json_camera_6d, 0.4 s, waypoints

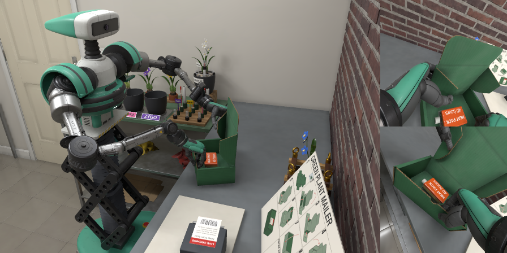R 27 155 1331, 8 89 46, 97 -17 18, 0, tips 16 38 123, 21 50 125, 3 48 123, -13 47 122, -28 49 109. L 149 -1 1393, 6 87 -49, -100 5 -2, 52, tips 16 -13 125, 21 -80 126, 4 -80 125, -12 -81 121, -28 -83 110. Base. Camera 1650, -4 -89 -45
{"right": {"position": [0.027, 0.155, 1.331], "rotation": [-0.235, -0.428, 0.872, 0.969, -0.174, 0.176], "gripper": 0.000, "thumb": [0.016, 0.038, 0.123], "index": [0.021, 0.050, 0.125], "middle": [0.003, 0.048, 0.123], "ring": [-0.013, 0.047, 0.122], "little": [-0.028, 0.049, 0.109]}, "left": {"position": [0.149, -0.001, 1.393], "rotation": [-0.009, -0.489, -0.872, -0.998, 0.055, -0.021], "gripper": 0.052, "thumb": [0.016, -0.013, 0.125], "index": [0.021, -0.080, 0.126], "middle": [0.004, -0.080, 0.125], "ring": [-0.012, -0.081, 0.121], "little": [-0.028, -0.083, 0.110]}, "base": [0.000, 0.000, 0.000]}

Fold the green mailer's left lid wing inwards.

{"right": {"position": [0.027, 0.160, 1.333], "rotation": [-0.237, -0.430, 0.871, 0.969, -0.168, 0.180], "gripper": 0.000, "thumb": [0.021, 0.075, 0.103], "index": [0.017, 0.023, 0.110], "middle": [0.005, 0.040, 0.120], "ring": [-0.013, 0.047, 0.122], "little": [-0.028, 0.049, 0.109]}, "left": {"position": [0.149, 0.000, 1.393], "rotation": [-0.007, -0.489, -0.872, -0.998, 0.054, -0.022], "gripper": 0.050, "thumb": [0.015, -0.015, 0.124], "index": [0.021, -0.080, 0.126], "middle": [0.004, -0.080, 0.125], "ring": [-0.012, -0.081, 0.121], "little": [-0.028, -0.083, 0.109]}, "base": [0.000, 0.000, 0.000]}
